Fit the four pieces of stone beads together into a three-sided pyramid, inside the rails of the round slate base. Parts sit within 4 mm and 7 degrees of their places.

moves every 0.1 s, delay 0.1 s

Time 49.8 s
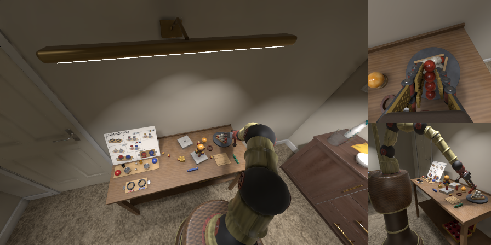C544 R598723443489574566599506510024e575595330

R499512513510488496500
R498509506505493498500
R499503501502498499500
hold
hold
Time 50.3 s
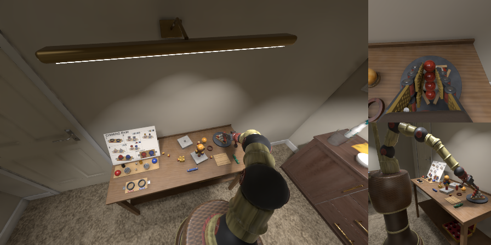C544 R598727447485568571598500521024e576605330

R499503500501499499500
R498509501
R498512500
R499509499501500500500
R500506498
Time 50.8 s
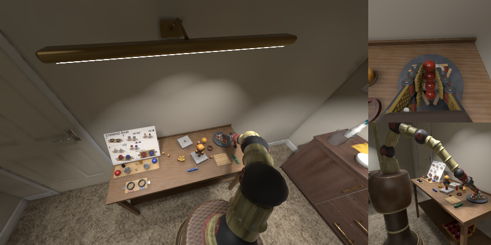C544 R598732447484568572598499522024e576609330

R499504498
hold
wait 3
R499498498500500500510
hold
hold
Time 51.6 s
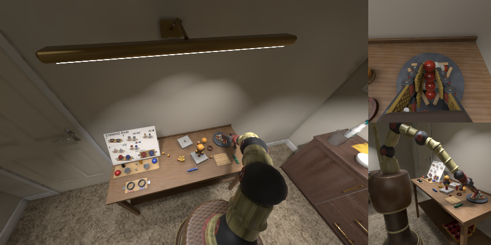C544 R598733447485567572597498522024e576611330

hold
hold
hold
R500497498
R501489491499500500500
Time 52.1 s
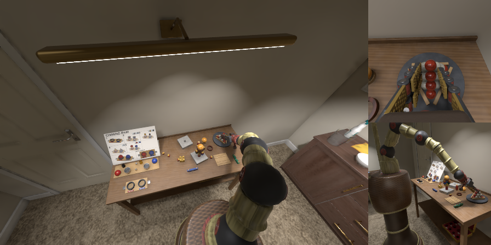C544 R598733447484568572598499522034e576611330

R503479483498500499540
R505465476496501496500
R505458472493502494500
R504451475491503492500
R504453478489503491500
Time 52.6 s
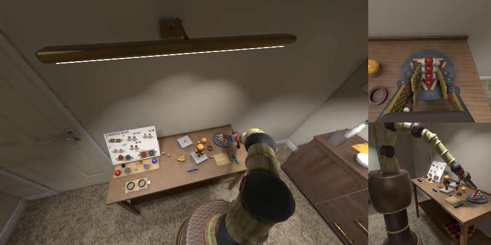C544 R601714436494576565598492519034e573590324

R503459483489503491500
R502468487491502493500
R501482493495501496500
hold
hold
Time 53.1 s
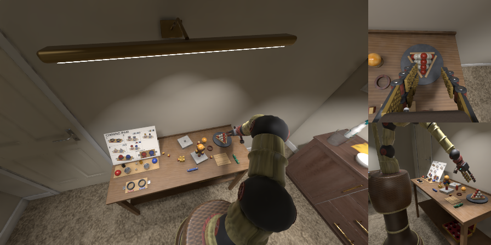C544 R602703431502582557597485518059e571571324

hold
hold
R498497498
hold
R499498498
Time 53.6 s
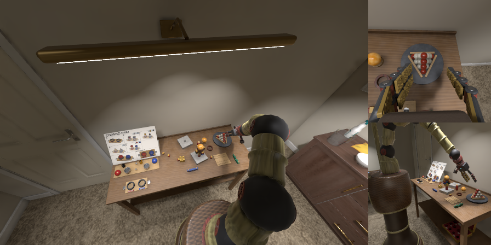C544 R602703431502582557597485518074e570571324

hold
hold
hold
hold
hold
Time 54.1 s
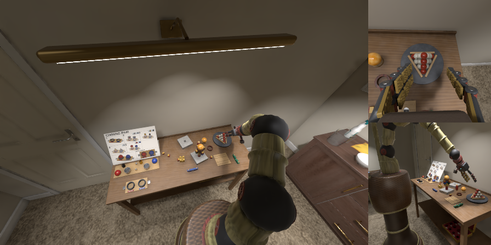C544 R602703431502582557597485518074e570571323

hold
hold
hold
hold
hold
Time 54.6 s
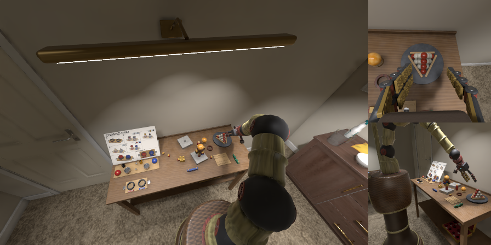C544 R602703431502582557597485518074e570571323

done
